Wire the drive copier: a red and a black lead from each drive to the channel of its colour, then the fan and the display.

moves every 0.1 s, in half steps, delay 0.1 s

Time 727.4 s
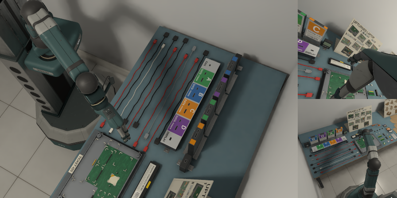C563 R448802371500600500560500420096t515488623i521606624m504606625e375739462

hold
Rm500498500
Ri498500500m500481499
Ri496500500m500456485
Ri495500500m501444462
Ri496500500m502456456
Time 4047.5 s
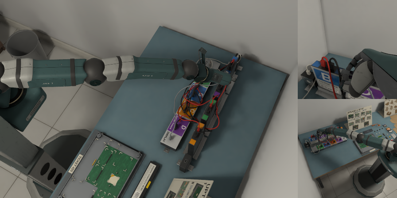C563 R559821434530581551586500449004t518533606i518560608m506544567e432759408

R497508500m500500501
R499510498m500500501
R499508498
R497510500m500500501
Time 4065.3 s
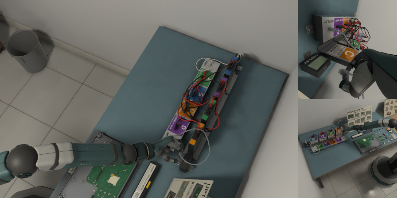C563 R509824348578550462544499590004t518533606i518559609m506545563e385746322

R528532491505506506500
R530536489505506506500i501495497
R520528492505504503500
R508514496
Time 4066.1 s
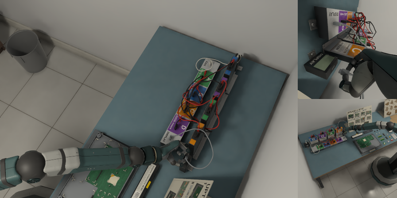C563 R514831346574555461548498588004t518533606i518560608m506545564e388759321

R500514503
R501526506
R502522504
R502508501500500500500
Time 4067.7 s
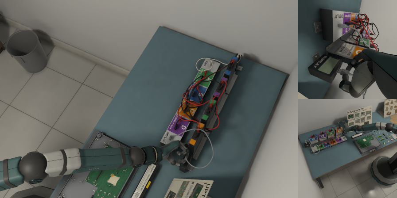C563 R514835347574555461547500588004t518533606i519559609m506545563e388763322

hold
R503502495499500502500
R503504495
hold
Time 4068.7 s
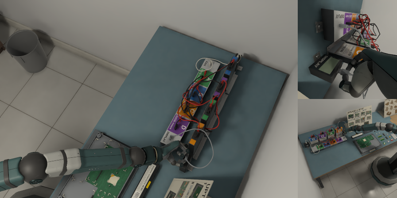C563 R514835347574555461547501588004t518533607i518559609m506545563e388764322

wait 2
R505498493
hold
R505500493
R505502493
hold
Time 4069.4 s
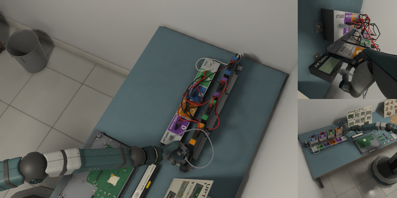C563 R514835347574555461547501588004t518533607i519559609m506545563e388764322

R505502493
hold
R505502493
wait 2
R506498492502502504500
R506496492503504507500
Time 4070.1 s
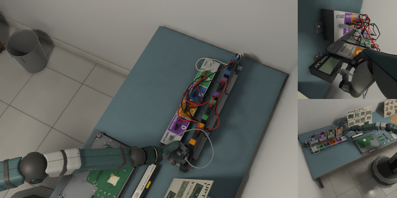C563 R514835347574555461547500588004t518533607i518559609m506545563e388764322

R506496492503504507500
R507496490502504504500
R507498490
R507500490502502501500
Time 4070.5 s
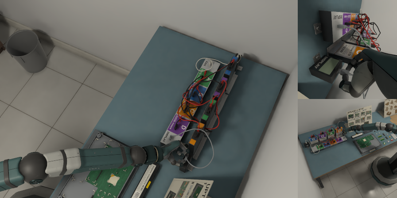C563 R514835347571559461548501588004t518533607i519559609m506545563e388764322

hold
R508502491
hold
hold
R508498489
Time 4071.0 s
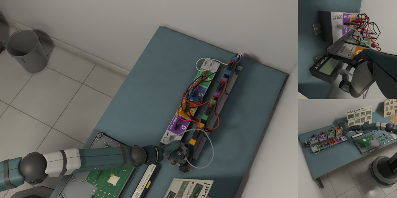C563 R514835347571559461548500588004t518533607i519559609m506545563e388764322

R508496489
R509496487
hold
hold
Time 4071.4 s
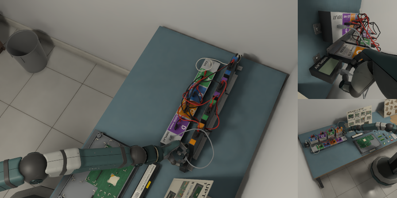C563 R514835347571559461548501588004t518533607i519559609m506545563e388764322

R508500489
R510502490
Rt502510495
hold
R509502487
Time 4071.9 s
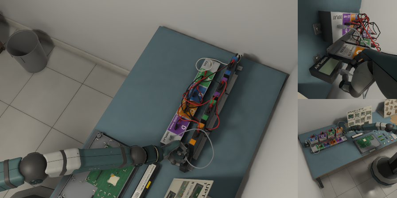C563 R514835347571559461548500588004t519532607i519558609m506545563e388765322

hold
hold
hold
R500492493493496495500
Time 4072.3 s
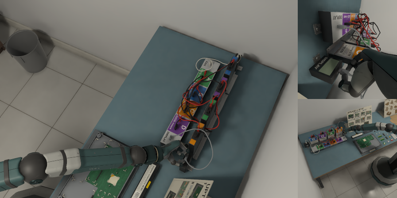C563 R514835347571559461548500588004t520532607i519558609m506545563e388765322

R490482498487492491500
R476466500489492492500
R465452505t500507497i501494497
R451446517498494499500t499506497i500495497
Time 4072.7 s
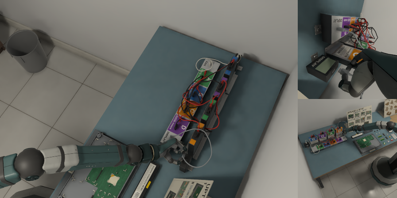C563 R510829349576552461543503590004t520533607i519559609m506545563e386751323

R437446531500492500500t499505498
R422448538500492500500t500506497
R419454536499492502500t500507497i501493497
R446472521499494502500t500508496i501493496
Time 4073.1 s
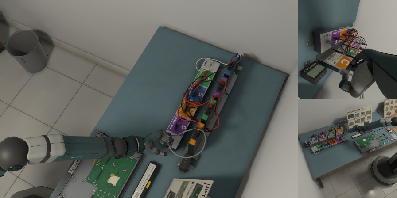C563 R494818356578552466538504592004t519533607i518559609m506545563e379731326

R481490506i502492496
hold
Rt500505498i501495498
Rt500504498
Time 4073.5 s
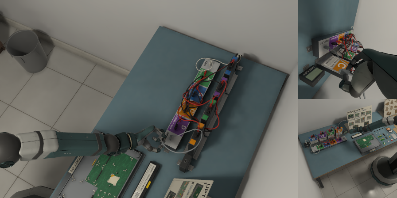C563 R492817357578552466537504593004t518533606i519559609m506545563e378728326

Rm500500501
hold
hold
R500500500
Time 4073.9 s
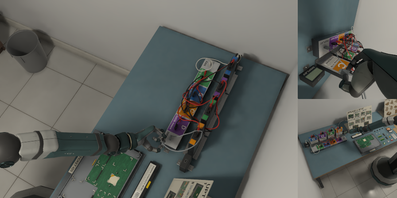C563 R492817357578552466537504593004t518533606i518559609m506545563e378728326

hold
hold
hold
R490498510502498501500
R478494524500496503500
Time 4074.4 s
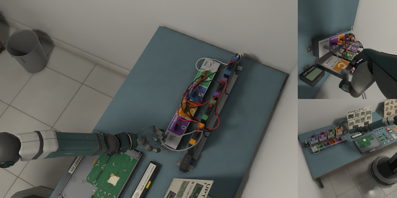C563 R491817358578552467537504593004t518533606i518559609m506545563e378728326

R468490536500494503500
R458486544501492503500
R446484553501490506500
R437482563501490506500
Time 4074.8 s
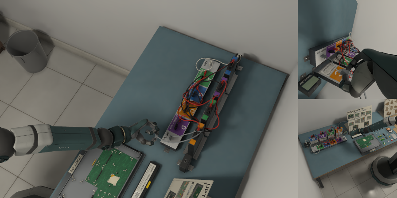C563 R483814367579554471532505595004t518533606i518559609m506545563e373722329

R430482569501488506500
R429484570500486507500
R429486570498486506500t501505498i501494497
R429488570498486506500t501504498i501495497
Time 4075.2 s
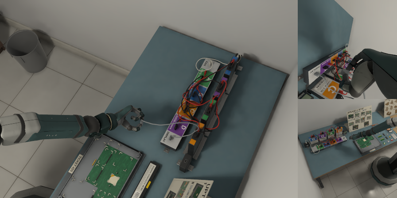C563 R468811382579558479522506597004t518533606i518559609m506545563e366715334

R428488572499486504500
R428490572499486504500t500504498
R428494572498484506500
R427496573498484506500
